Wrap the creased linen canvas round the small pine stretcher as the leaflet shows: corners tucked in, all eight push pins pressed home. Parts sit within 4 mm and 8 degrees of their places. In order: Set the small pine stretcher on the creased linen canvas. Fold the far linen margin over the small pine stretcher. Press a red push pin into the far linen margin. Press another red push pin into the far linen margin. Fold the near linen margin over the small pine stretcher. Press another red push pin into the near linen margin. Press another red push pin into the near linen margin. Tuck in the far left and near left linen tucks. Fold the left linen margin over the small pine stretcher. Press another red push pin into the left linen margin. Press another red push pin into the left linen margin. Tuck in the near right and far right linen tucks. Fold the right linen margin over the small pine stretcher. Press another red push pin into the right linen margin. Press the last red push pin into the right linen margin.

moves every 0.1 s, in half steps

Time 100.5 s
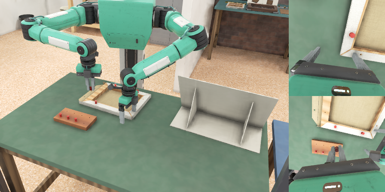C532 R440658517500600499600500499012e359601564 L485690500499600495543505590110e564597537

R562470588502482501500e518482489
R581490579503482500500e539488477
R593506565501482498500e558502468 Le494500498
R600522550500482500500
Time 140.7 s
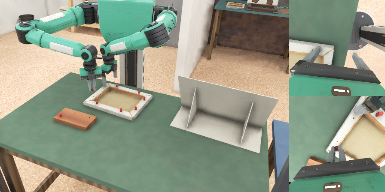C532 R434679545500600500595500532012e347611575 L452690590502600504544495590110e517595536

R505530506500498500500
R503516502
hold
hold
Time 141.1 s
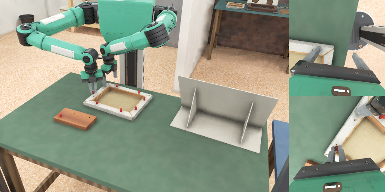C532 R434684546500600500594500533012e347613575 L452690590502600505544495590110e517595536

hold
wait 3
R500506500e505496496
R498512499
R500512500
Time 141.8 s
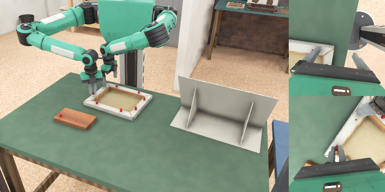C532 R434685546500600500594500533012e347613574 L452690589502600505544495590110e517595536

R502510501
R502510501
R502510501
R502512501
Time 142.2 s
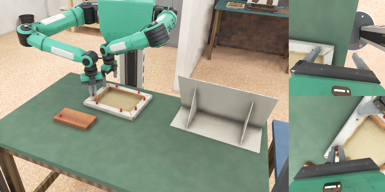C532 R434687546500600500594500533012e347614575 L452690590502600505544495590110e517595536

R502514501
hold
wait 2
R502512501
R502518501
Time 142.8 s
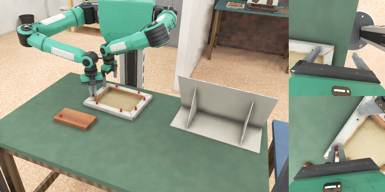C532 R434688546500600500594500533012e347614575 L452690590502600504544495590110e517595536

R502522501
R502520501
R502518501
hold
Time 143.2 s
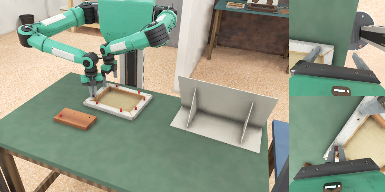C532 R434689546500600499594500533012e348615574 L452690590502600504544495590110e517595536

hold
R500510500
R502502501500500500520 L503504500
R502500501 L503488502
R502496501 L506468499
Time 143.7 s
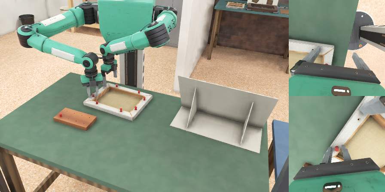C532 R434689545500600500594500533032e348615574 L452689589502600505543494590110e518594536

R502480501 L513436492504500498500
R500460500 L529420481501504498500e554440497
R491446486500506500500 L554432460500508500500e583442498
R477442464500512500500 L575456441499514502500
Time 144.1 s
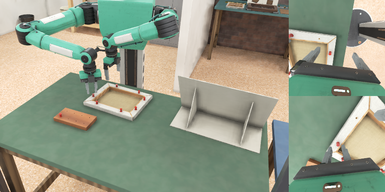C532 R432681543500600499595500530032e346612575 L460675583503600506547494588110e528584535

R458462435500520500500 L586474429499516502500
R445484416500526500500 L590480424497516500500
R437498407502530501500 L589482426497514500500
R435500406499532502500 L587482428497514500500e620484526
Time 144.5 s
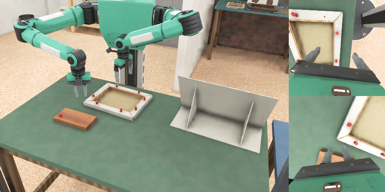C532 R423678528500600500599500515032e344609577 L475672569502600504555495583110e554580537

R435498406499532502500 L589482429497516500500e617484533
R435498406499530502500 L590482427497516500500e612488540
R437500407499530502500 L589482426497514500500
R442504413497528500500 L589482426497514500500
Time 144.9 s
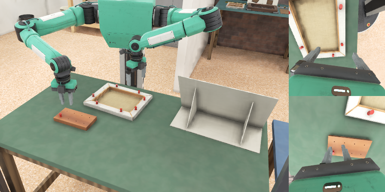C532 R408678506500600500599500490032e346609575 L495668552501600503565498576110e578577545

R454514434497522500500 L589482426497516500500
R474524461499514502500 L586482429497516500500
R490528483 L585482431497514500500e572502550
R498526496 L581482433497514500500
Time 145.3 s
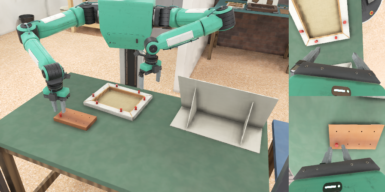C532 R403683498499600500598501481032e349611573 L513664536500600501573500568110e597578557

R499516502 L562486449498510499500
L541490468498506499500
L519494484498504499500
hold
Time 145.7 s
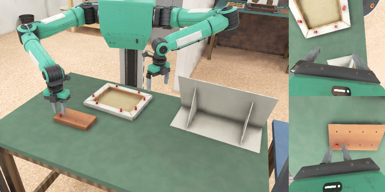C532 R403684498499600500598501481032e349612573 L521663530500600500576500565110e604579562

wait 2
R500498503
hold
R498498503 L498498503
hold
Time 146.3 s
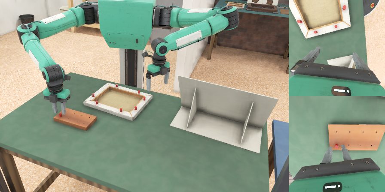C532 R403684498499600500598501481032e349612573 L521663530500600500576500565110e604579562

hold
hold
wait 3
R500506503
R500514503
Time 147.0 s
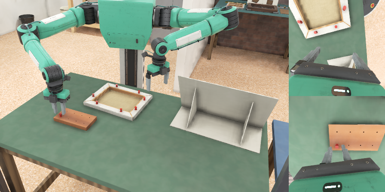C532 R402685498499600500598501481032e349612573 L520662530500600500576500565110e604579562

R499522502
R499524502
R500520503
R500510503
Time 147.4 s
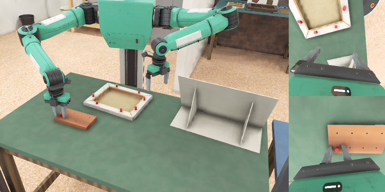C532 R402689498499600500598501481032e349615573 L520663530500600500576500565110e604579562

hold
hold
R499498502500500500468
hold
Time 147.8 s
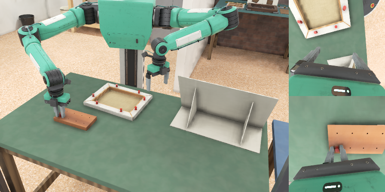C532 R402690498499600500598501481012e349615573 L520663530500600500576500565110e604579562

hold
hold
R500490503
R502476501
R504454508
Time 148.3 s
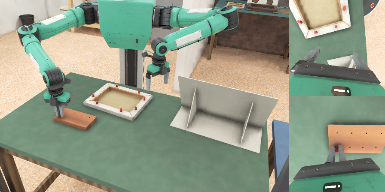C532 R402689498499600500598501481012e349614573 L520663530500600500576500565110e604579562

R510438520500498500500e489466505
R523440539500492500500
R539462565501486498500
R552484585501482498500
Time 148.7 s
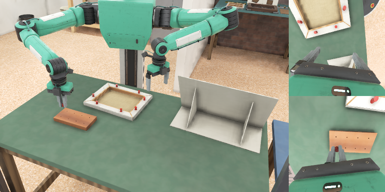C532 R407677506499600500599501487012e346608575 L521662530500600500576500565110e604579562

R553494590500480500500 L499500502
R556496593500480500500
R558498594501480498500
R558498597501480498500 L500498503
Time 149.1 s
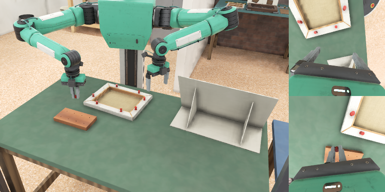C532 R418677524500600499600500501012e343608578 L520663530500600500576500565110e604579562

R557498596501480498500
R557496596503480500500e509500491
R558498594502480501500e516502485
R558498594500480500500e517502483
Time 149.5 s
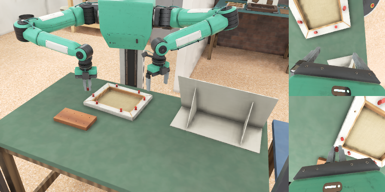C532 R430677544499600499599501515012e344608577 L520663530500600500576500565110e604579562

R557498596501482498500
R556498593501482498500
R554500589500482500500
R544510572500484500500
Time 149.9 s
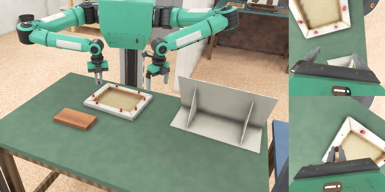C532 R441677563500600499596500528012e349610572 L520663530500600500576500565110e604579562

R526526546501490498500
R512534524
R503530510
R500520503500500500500
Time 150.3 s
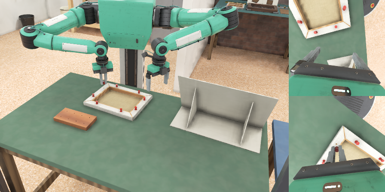C532 R445683569500600500595500533012e353615570 L520663530500600500576500565110e604579562

hold
R499500502
hold
hold
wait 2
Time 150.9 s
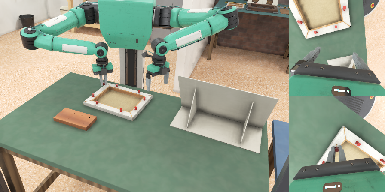C532 R445684569500600500595500533012e353616570 L521663530500600500576500565110e604579562

hold
R498500499
hold
R499498502
hold
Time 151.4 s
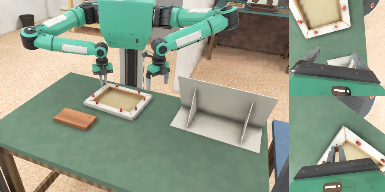C532 R445684569500600500595500533012e353616570 L521663530500600500576500565110e604579562

hold
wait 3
R498506503
R496510505
R498512503
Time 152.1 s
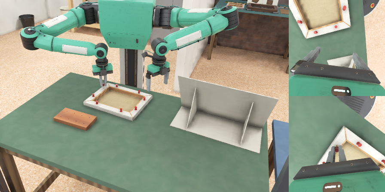C532 R445685569500600500595500533012e352617571 L521663530500600500576500565110e604579562

R499510502
R500512503
R500512503
R500510503
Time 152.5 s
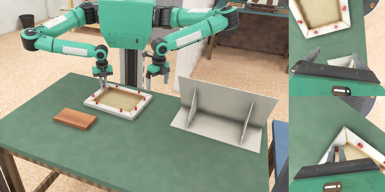C532 R445688569500600500595500533012e353618571 L521663530500600500576500565110e604579562

R499510502
R499508502
R499506502
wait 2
R499510502
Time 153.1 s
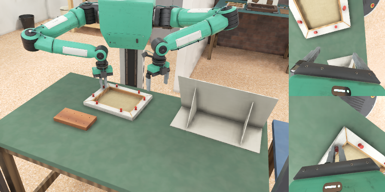C532 R445688569500600500595500533012e353619571 L521663530500600500576500565110e604579562

R499514502
R499518502
R499518502
R499514502
hold
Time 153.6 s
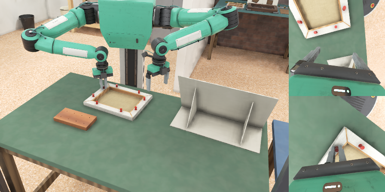C532 R445690569500600500595500533012e353619571 L521663530500600500576500565110e604579562

hold
R499506502
R499500502500500500520
hold
hold
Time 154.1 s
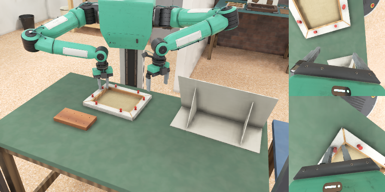C532 R445690569500600500595500533032e353619571 L521663530500600500576500565110e604579562

R499498504
R499496504
R499484502
R497468500500500500540
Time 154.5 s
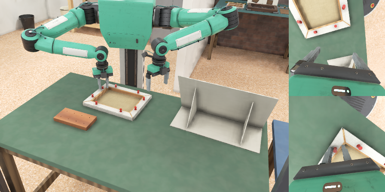C532 R445689569500600500595500533032e353619571 L521663530500600500576500565110e604579562

R485442497500500500540e485456504
R469424492500500500540
R442426485500500500540
R421444482500500500534
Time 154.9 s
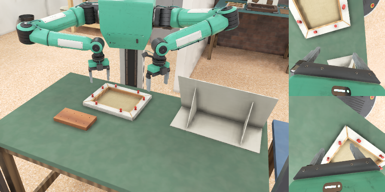C532 R438675567500600500595500533096e346609575 L521663530500600500576500565110e604579562

R412456478
R415462478
R434472482
R457482488
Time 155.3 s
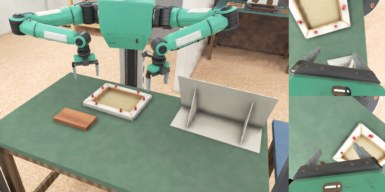C532 R422667563501600500595500533110e333603590 L520663530500600500576500565110e604579562

R479492495
R494496498
hold
hold
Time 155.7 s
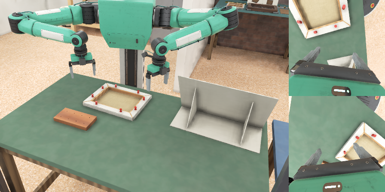C532 R419666562500600500595500533110e331603592 L520663530500600500576500565110e604579562

hold
hold
hold
hold
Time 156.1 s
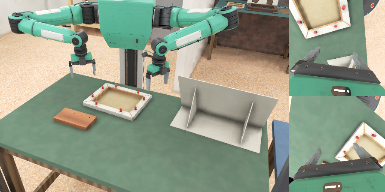C532 R419666562500600500595500533110e331603592 L520663530500600500576500565110e604579562

hold
hold
hold
hold
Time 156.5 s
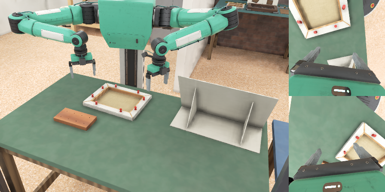C532 R419666562500600500595500533110e331603592 L520663530500600500576500565110e604579562

done
